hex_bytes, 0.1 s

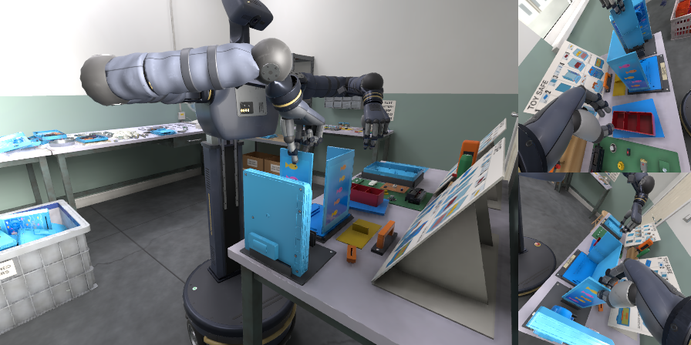R 84 143 577, 3 100 3, 66 -4 75, 0, tips 15 41 124, 25 53 125, 7 54 125, -10 40 63, -21 39 57. L 362 173 875, 0 100 1, 16 -1 99, 20, tips 15 -29 124, 24 -64 125, 6 -64 125, -10 -40 66, -21 -39 59. Base. Camera 381, 0 30 96, 100 1 0

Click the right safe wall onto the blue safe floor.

8188587AA800800800FF18008008008008008008008008008008008008068077F1800800800800800800CC5800800800800800800800800800800800800800800800800800800
